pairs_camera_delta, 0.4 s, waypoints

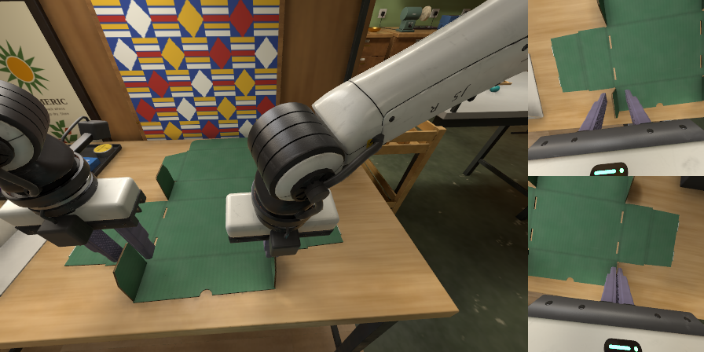R 16 130 382, -3 58 82, 100 -6 8, 2. L -229 130 369, -2 67 75, 100 -6 8, 44. Base. Camera 1184, 0 -76 -64

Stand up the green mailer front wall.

R: position x=+0 y=-3 z=+4 rotation rx=-5.6 ry=+0.7 rz=-0.7 grip=-2 | L: position x=+0 y=-2 z=+3 rotation rx=+2.0 ry=+0.1 rz=+0.0 grip=-6 | base forward=+0 left=+0 turn_left=+0.0
